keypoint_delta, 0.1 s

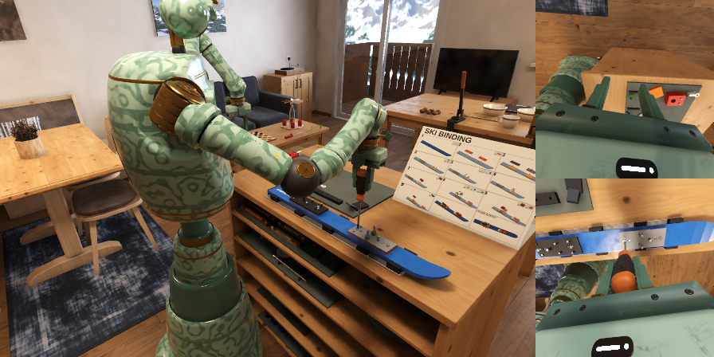R 260 450 854, 0 100 1, 72 0 -70, 29. L -153 470 1503, 0 100 0, 88 0 47, 50. Base. Camera 653, -2 44 90, 100 4 0

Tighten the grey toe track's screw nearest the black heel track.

R499504500506501493495501506 L500500500
